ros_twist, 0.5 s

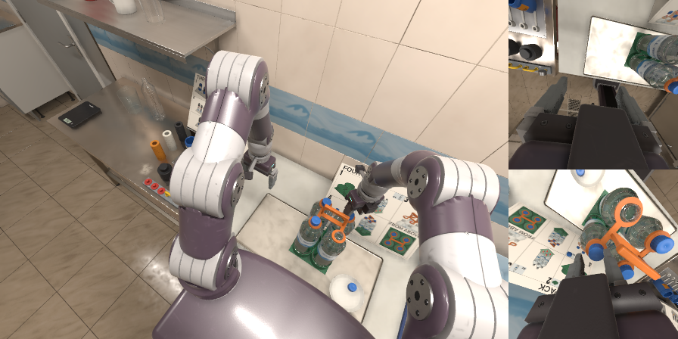R 490 -51 326, 0 0 -100, -72 69 0, 38. L 401 279 378, 1 0 -100, -1 -100 0, 94. Base. Camera 4 42 1062, 49 32 -81, 55 -84 0

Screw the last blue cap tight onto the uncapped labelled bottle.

right_twist: {linear: {x: -0.074, y: -0.187, z: 0.000}, angular: {x: 0.00, y: 0.01, z: 0.27}}
right_gripper: {position: 0.042}
left_twist: {linear: {x: 0.000, y: -0.001, z: 0.000}, angular: {x: 0.00, y: 0.00, z: 0.00}}
left_gripper: {position: 0.094}
cmd_vel: {linear: {x: 0.000, y: 0.000}, angular: {z: 0.000}}
